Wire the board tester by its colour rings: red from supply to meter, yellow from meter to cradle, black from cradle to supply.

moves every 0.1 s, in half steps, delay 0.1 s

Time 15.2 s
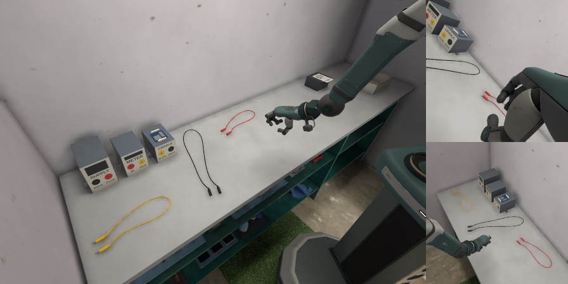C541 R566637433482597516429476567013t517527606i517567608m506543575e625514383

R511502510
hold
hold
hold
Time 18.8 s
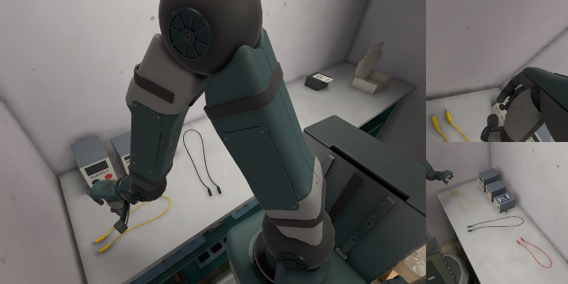C541 R431637345478597511413475542013t517527606i517567608m506543575e505513317

B509500426
R510502519 B508500422
B507500419
B507500423
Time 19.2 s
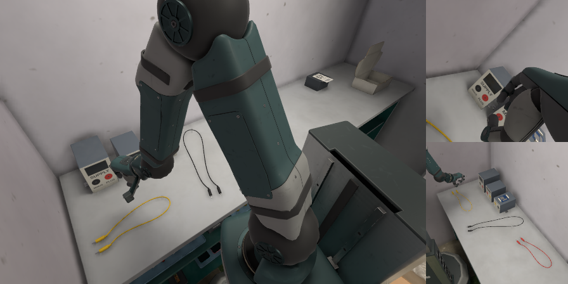C541 R436638366480597515422475557013t517527606i517567608m506543575e504513324

B507500431
B507500441
B507500451
B506500463
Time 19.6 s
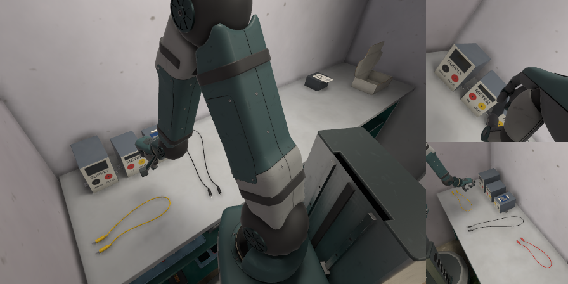C541 R449637388484597519436475573013t517527606i517567608m506543575e506513334

R519500512 B504500476
R517500511
hold
R519502512
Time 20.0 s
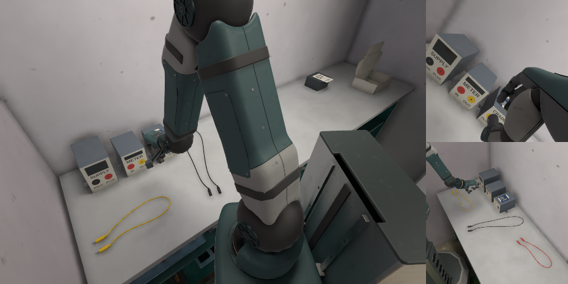C541 R452637392485597520439475575013t517527606i517567608m506543575e507513335

hold
hold
hold
hold
R523512537500504500500t500498500i500502500
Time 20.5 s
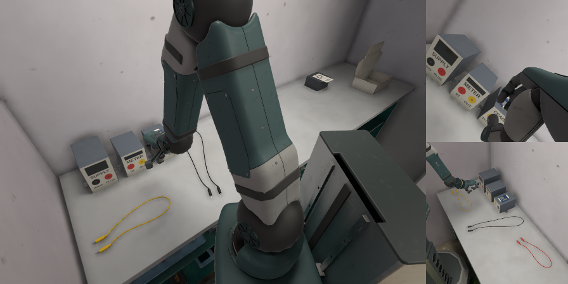C541 R451637392485597519439475575013t517527606i517567608m506543575e506513335

R532522564502508501500
R541534589503512499500
R550540606504514497500
R558542612504514497500
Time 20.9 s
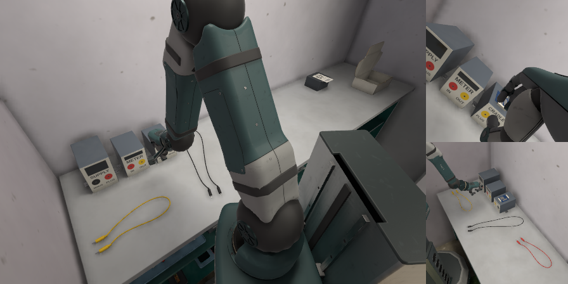C541 R454643404487597522444475579016t517525606i517569608m506543575e504519346

R565540612504514497500
R572540608504514497500
R577540606505516498500
R583540605505516498500
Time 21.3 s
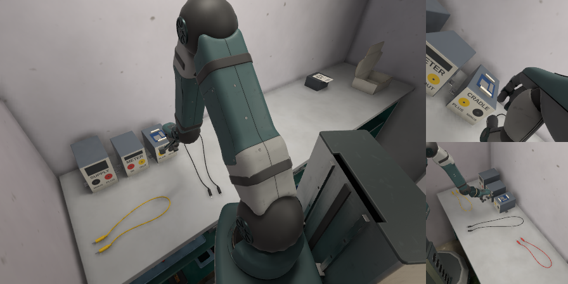C541 R464651426492596525453474584016t517525606i517569608m506543575e505529360

R587540600504514497500
R592540596504514497500
R595538593504514497500
R599536591504514497500
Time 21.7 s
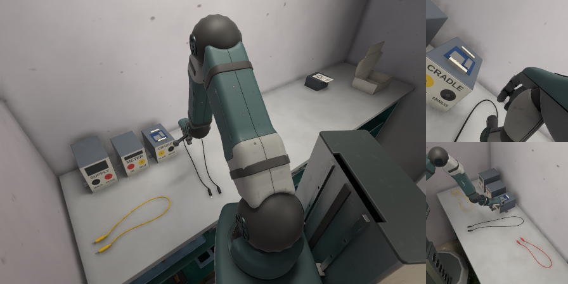C541 R477660445497596528462473588016t517525606i517569608m506543575e510539371

R602536586504514497500
R605536580503514499500
R608536578501514498500
R611536572502512496500
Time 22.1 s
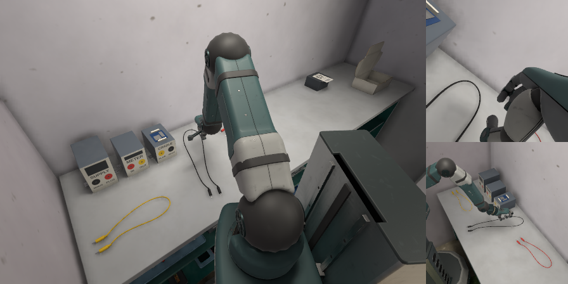C541 R494667462503595530472472592016t517525606i517569608m506543575e517550380

R613536569504512497500
R617534566504512497500
R618534560504512497500
R607530550501510498500
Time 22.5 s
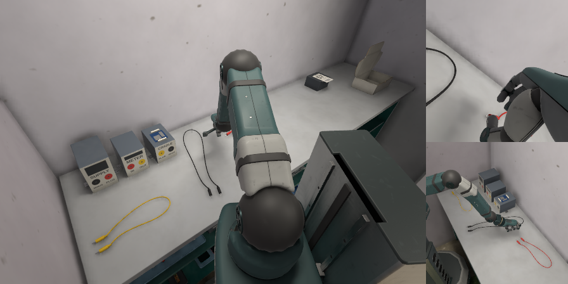C541 R513675477509595531480472594016t517525606i517569608m506543575e526561386

R590524539501508498500
R561512521
hold
hold
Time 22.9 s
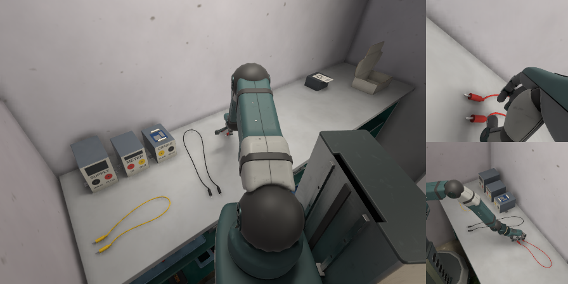C541 R525678483512595530485471595016t517525606i517569608m506543575e531567388

R522502501
R522504501499498502500
R522514505488496498500
R523526508477492492500
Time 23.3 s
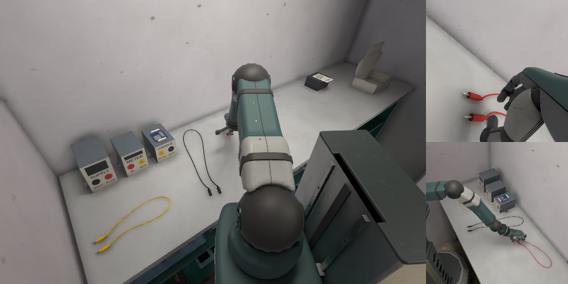C541 R525679483512595530485471595016t517525606i517569608m506543575e531567388

R523534508474490493500
R524536506478492495500t500506500i500494500
R523534503488494498500t500507500i500497500
R521530502496496500500t501505498i501495498m500500498
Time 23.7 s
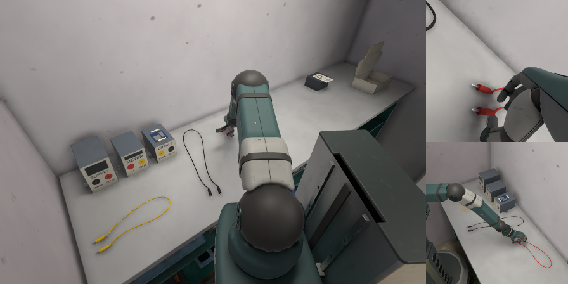C541 R526685484517598515479489597015t517526606i517568608m506543575e531572389

R520520501t501507500i501495500m500500499
Rt500506500m500500501
R519506499i500496501m500500501
Rt500496500i500499499
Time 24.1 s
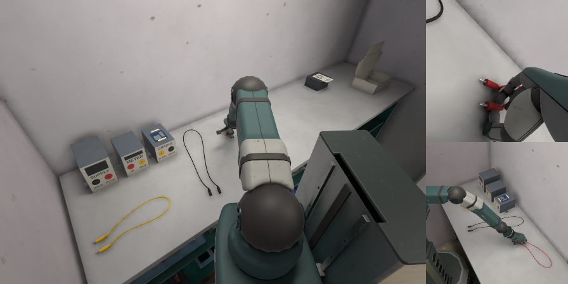C541 R526688484517598513478491597003t517534606i518562608m506543574e531576390

Rt501500498i501494496m500500498
Rt502506496i502489494m500500497
Rt502509496i502488494m500500497
Ri501492496m500500497
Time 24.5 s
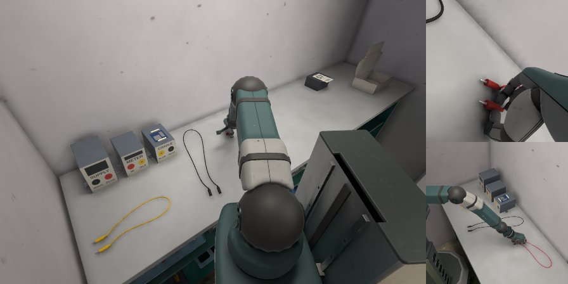C541 R526689484517598513478491597002t517534604i519558606m506543573e531576390

Rt501511496i502489495m500500497
Rm500500497
Ri502488495m500500497
Rt501510496m500500497
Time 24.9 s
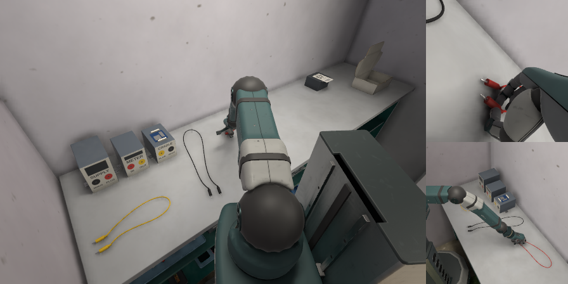C541 R526689484517598513478491597000t519537604i518558607m506543568e531576390

R520500501t501513494i503485492m500500497
R519482499t501517490i504482488m500500497
R515460497500500504500t501516491
R501450485497504510500t501514493i503485491m500501497
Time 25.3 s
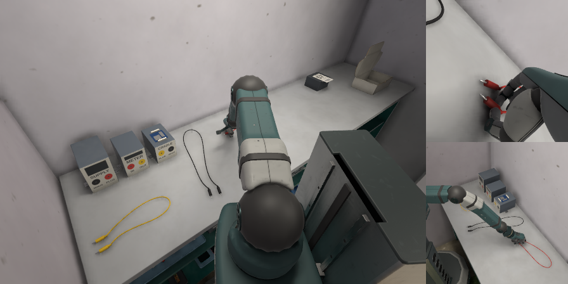C541 R526686484517598513478491597000t519537605i519557608m506543565e530572389

R482456470494506515500t500510496i502488494
R460470452491512522500t500508497i502490495
R445480437486516527500i502490494m500501499
R441486428483518527500t501511495i503487492m500501500
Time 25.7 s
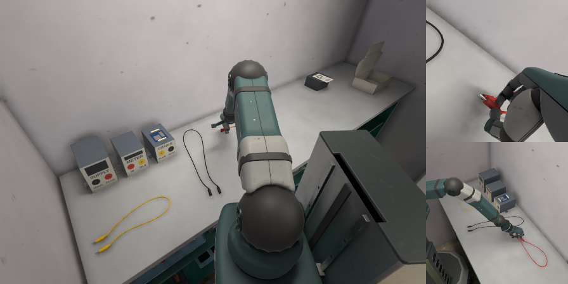C541 R516678476506600507487494599000t518536605i519557609m506544562e525560385

R443488424482520529500t501513493i503485490
R445488421481522528500t502515491i504484488
R446486417482522526500t501517490i504482487
R448486414480524525500t502519488i505480485
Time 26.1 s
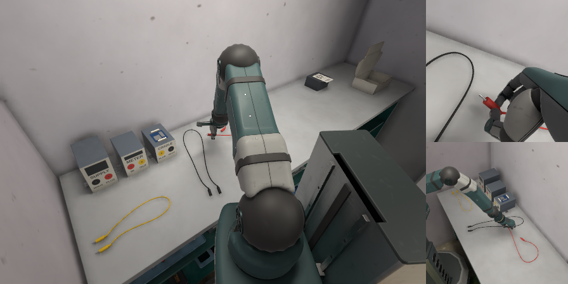C541 R499675458488599495504505600000t518536605i518557608m506545562e518549380

R452488411478526525500t502520488
R451490413478526525500
R448490414477526522500i505480484
R445492416475526521500
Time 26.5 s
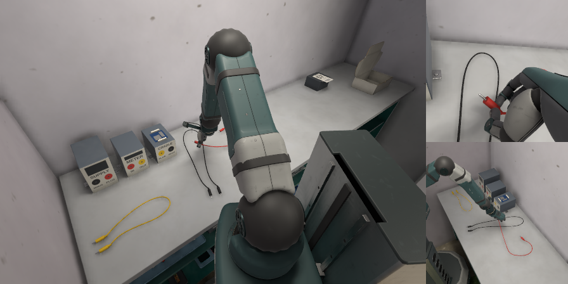C541 R486672441472595487519519596000t518537605i518557608m506545562e513542374

R438494420475528518500
R431496425475528516500
R426498431475526514500
R417500438476524512500
